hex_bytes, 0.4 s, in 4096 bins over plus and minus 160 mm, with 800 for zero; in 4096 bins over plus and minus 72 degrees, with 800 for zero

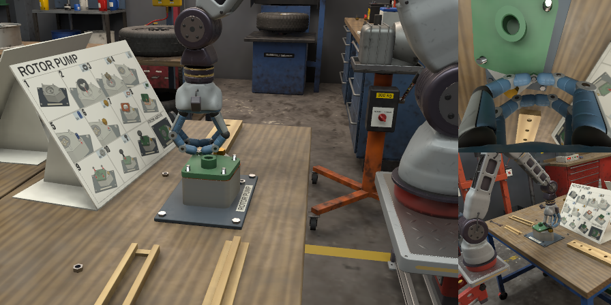R -59 330 904, -1 100 0, -100 -1 -1, 8, tips 18 -12 130, 18 11 130, -18 6 127, -18 -6 127. Base. Camera 405, 0 34 94, 100 -1 0

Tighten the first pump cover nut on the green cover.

85074F7FE801800D9CFFF7FC7E781980083681A80082981C8007CC811800800800
